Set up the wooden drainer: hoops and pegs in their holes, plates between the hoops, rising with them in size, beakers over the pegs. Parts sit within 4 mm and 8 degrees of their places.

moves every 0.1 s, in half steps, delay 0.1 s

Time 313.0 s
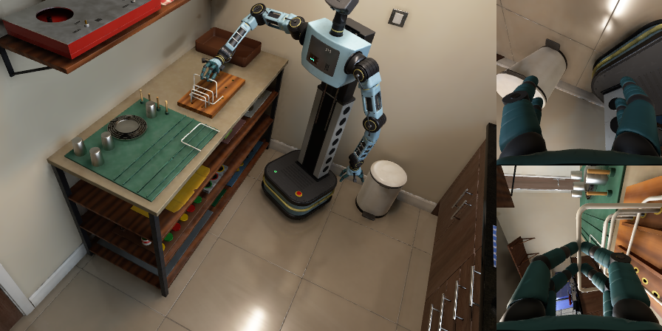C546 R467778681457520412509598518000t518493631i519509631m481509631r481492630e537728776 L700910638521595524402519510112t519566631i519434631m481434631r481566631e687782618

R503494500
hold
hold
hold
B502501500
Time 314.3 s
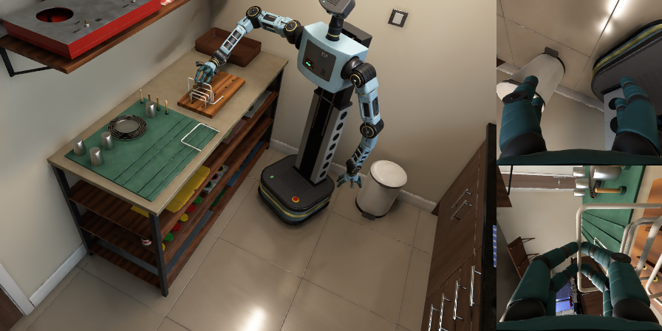C546 R459778664458520412509598517000t518493631i519509631m481509631r481492630e528728759 L691910622521595523402519510112t519566631i519434631m481434631r481566631e679782602

B541518502
B545519502
B548521502
B551523502
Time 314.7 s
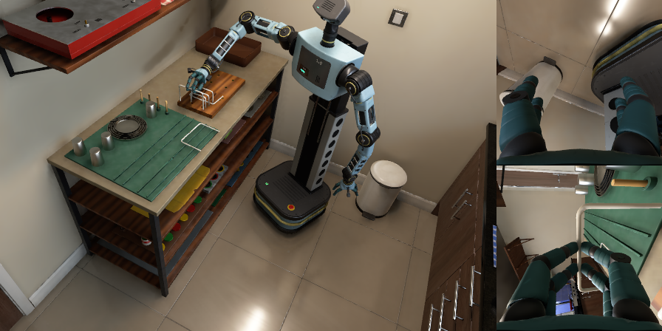C546 R449778644458520411509598518000t518493631i519509631m481509631r481492630e518728740 L682910604521595524402519509112t519566631i519434631m481434631r481566631e669782584

B554524502
Rt500510496i500482491r500516492 B557525503
B559526503
B561527503
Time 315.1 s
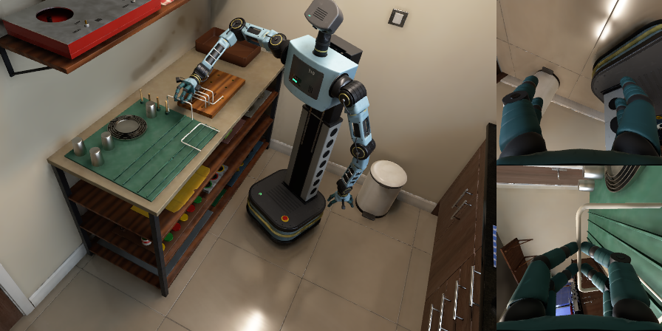C546 R436778619459520411509598518000t518493631i519509631m481509631r481492630e505728715 L670910580521595524402519508112t519566631i519434631m481434631r481566631e658782560

B563528503
B565529503
B566529503
B567529503
